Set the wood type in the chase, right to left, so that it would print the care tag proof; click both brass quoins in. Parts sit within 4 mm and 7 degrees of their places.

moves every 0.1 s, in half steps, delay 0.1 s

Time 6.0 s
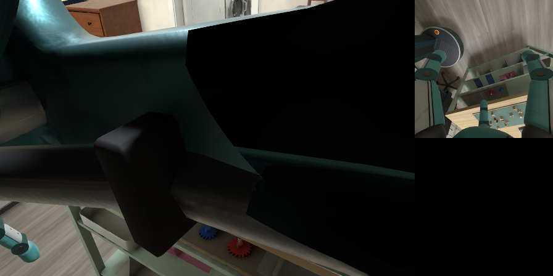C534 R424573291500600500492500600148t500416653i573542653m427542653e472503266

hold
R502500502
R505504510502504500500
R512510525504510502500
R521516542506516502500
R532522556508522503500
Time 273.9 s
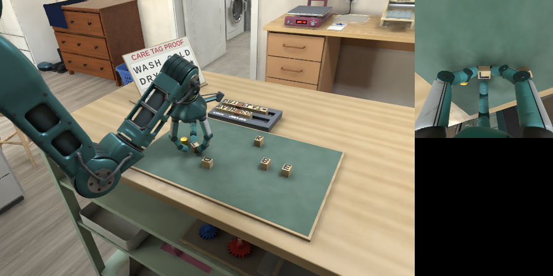C534 R483617417501600500494500400028t500478652i520512652m481511652e436592364

R500498500
R500490500
R500480500
R500470500
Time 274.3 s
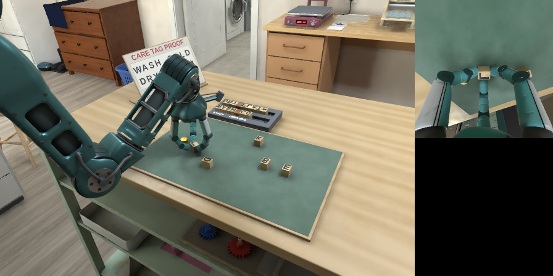C534 R483616417501600500494500400023t500479652i519511652m485508650e437592364

R501464502
R513470509500508500500
R530482517500516500500
R557490530501532502500
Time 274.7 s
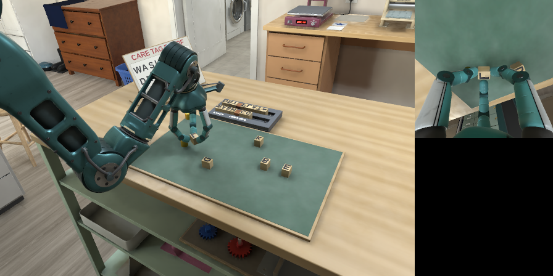C534 R484609418501600500492500400023t500479652i519511652m486508650e440590367

R581494541501546502500
R590498544500550500500
R585502540500548500500
R568506532499540498500
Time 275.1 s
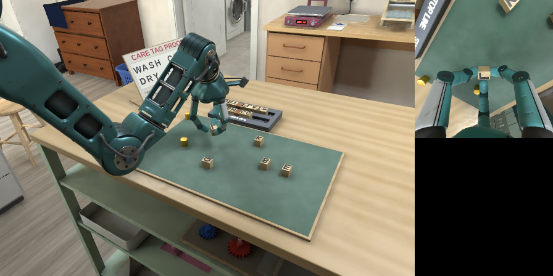C534 R499608425499600500463500407023t500479652i519511652m486508650e449585374

R550506522501530497500
R531506516501518497500
R517506508501508497500
R505516504
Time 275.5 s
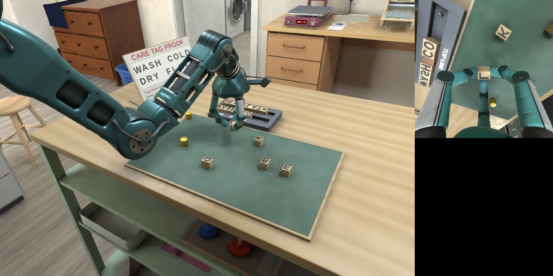C534 R511609431499600500443499418023t500479652i519511652m486508650e455581379

R501526502
R500530500
R500526500
R500518500
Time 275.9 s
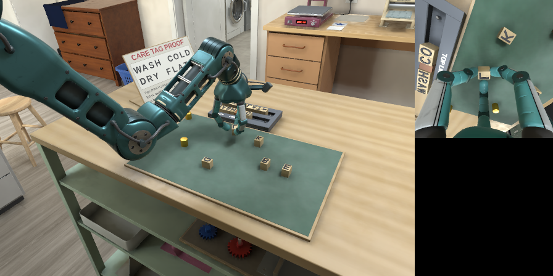C534 R511614431500600500442500418023t500479652i519511652m486508650e454582378

R500512500
R500506500500502500500
hold
hold
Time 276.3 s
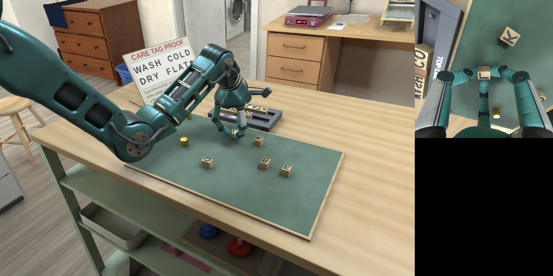C534 R511617431500600500442500419023t500479652i519511652m486508650e453582378

Rt500502500i497497499
Rt500501500i499499500
Rt500499500i501500500
Ri501501500m499501500
